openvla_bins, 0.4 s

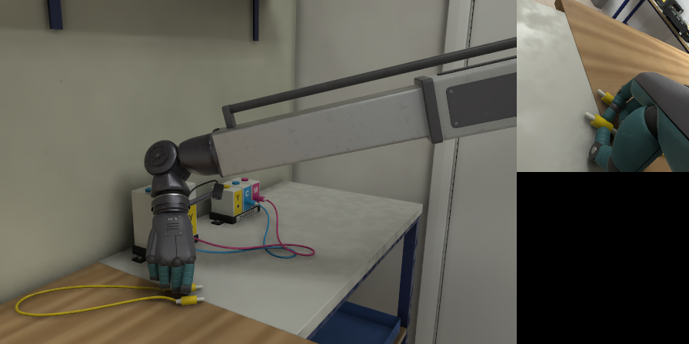R -123 205 757, 0 97 24, 19 24 -95, 0, tips 17 38 103, 19 58 102, 7 32 76, -8 29 70, -16 30 60. Base. Camera 378, 0 -97 -24

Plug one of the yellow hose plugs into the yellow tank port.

130 106 126 131 150 133 0 128 128 128 128 127 128 128 128 125 128 127 125 128 129 126 128 128 128
